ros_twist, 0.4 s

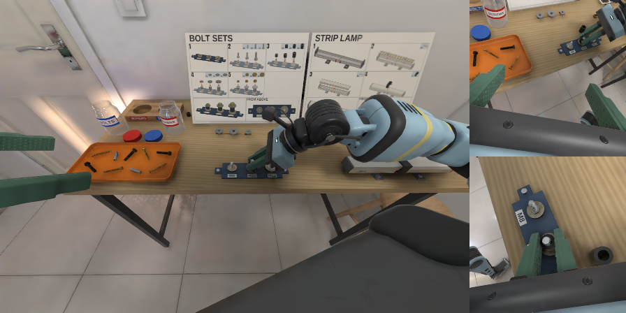R 480 -173 831, 34 55 -76, 85 -52 0, 18. L 428 145 1025, 43 -64 -64, -81 -58 3, 110. Base. Head -20 48. Camera 226 -27 1179, 63 -23 -74, -34 -94 0

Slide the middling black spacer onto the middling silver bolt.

right_twist: {linear: {x: 0.001, y: 0.000, z: -0.005}, angular: {x: 0.01, y: -0.01, z: 0.00}}
right_gripper: {position: 0.039}
left_twist: {linear: {x: 0.000, y: 0.000, z: 0.000}, angular: {x: 0.00, y: 0.00, z: 0.00}}
left_gripper: {position: 0.110}
cmd_vel: {linear: {x: 0.000, y: 0.000}, angular: {z: 0.000}}
head: {pan: 0.00, tilt: 0.00}
